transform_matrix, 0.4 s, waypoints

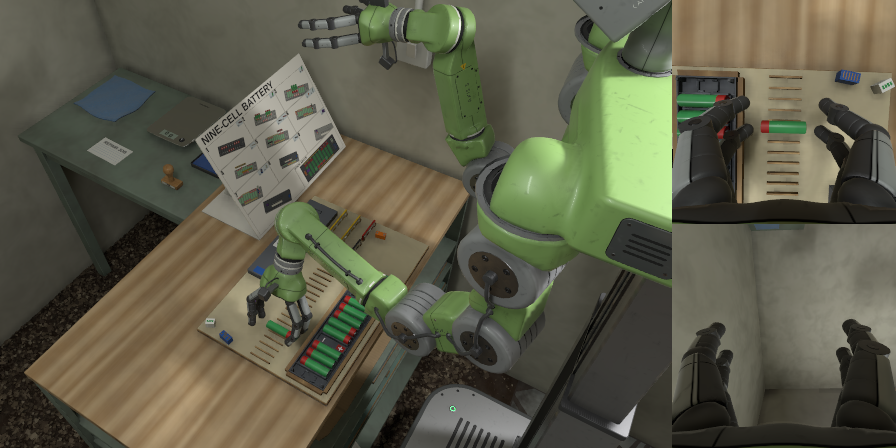R 612 -182 549, 98 0 -18, 0 100 0, 126, tips 18 -74 147, 18 74 147, -18 74 147, -18 -74 147. L 507 214 57, 0 42 -91, 100 1 0, 77, tips 18 46 146, 18 -46 146, -18 -46 146, -18 47 146. Base. Camera 51 703 1120, 35 -57 -75, -85 -52 0
right matrix: -0.177 0.002 0.984 0.612 -0.002 1.000 -0.002 -0.182 -0.984 -0.003 -0.177 0.549; gripper: 0.126; thumb: 0.018 -0.074 0.147; index: 0.018 0.074 0.147; middle: -0.018 0.074 0.147; ring: -0.018 -0.074 0.147
left matrix: -0.005 1.000 -0.004 0.507 0.906 0.007 0.423 0.214 0.423 -0.001 -0.906 0.057; gripper: 0.077; thumb: 0.018 0.046 0.146; index: 0.018 -0.046 0.146; middle: -0.018 -0.046 0.146; ring: -0.018 0.047 0.146
base: 0.000 0.000 0.000

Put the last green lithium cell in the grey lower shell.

right matrix: -0.177 0.002 0.984 0.612 -0.003 1.000 -0.002 -0.182 -0.984 -0.003 -0.177 0.549
left matrix: 0.000 1.000 0.006 0.508 0.905 -0.003 0.426 0.214 0.426 0.005 -0.904 0.044; gripper: 0.069; thumb: 0.018 0.041 0.146; index: 0.018 -0.041 0.146; middle: -0.018 -0.040 0.146; ring: -0.018 0.041 0.146
